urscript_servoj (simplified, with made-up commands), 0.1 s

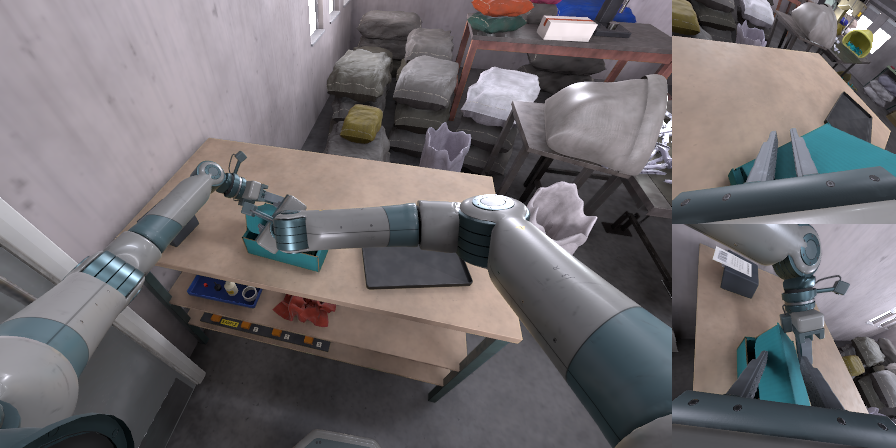R joints 70 -2 -100 88 17 -59 42, 644 267 155, 64 47 -60, 77 -44 47, 60. L joints 41 34 -34 64 90 -62 -23, 763 249 86, 35 -69 -63, -47 -71 52, 23. Torso joints 856. Base. Camera 134 14 739, 66 9 -75, 14 -99 0
right: servoj([1.2173, -0.0430, -1.7488, 1.5440, 0.3023, -1.0295, 0.7294])
right: rq_move(135)
left: servoj([0.7214, 0.5868, -0.5969, 1.1093, 1.5776, -1.0851, -0.3979])
left: rq_move(209)
set_torso([0.856])
set_base([0.000, 0.000, 0.0000])

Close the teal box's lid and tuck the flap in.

right: servoj([1.2166, -0.0460, -1.7517, 1.5325, 0.2966, -1.0299, 0.7278])
right: rq_move(136)
left: servoj([0.7212, 0.5867, -0.5986, 1.1084, 1.5774, -1.0882, -0.3956])
set_base([0.000, 0.000, 0.0001])
